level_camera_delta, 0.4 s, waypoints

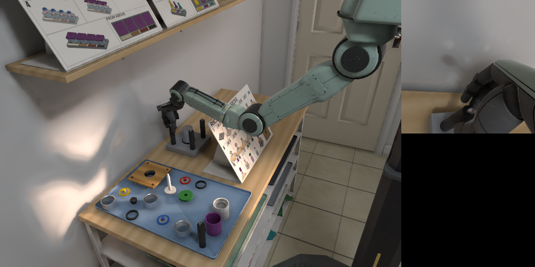R -187 748 1262, 0 100 0, -45 0 89, 36, tips 19 29 149, 31 84 150, 8 84 150, -13 48 80. Base. Camera 877, -3 53 85, 100 6 0

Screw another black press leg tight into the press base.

R500499501500453500489t500505500i500495500m500494500r500500499 B500500500
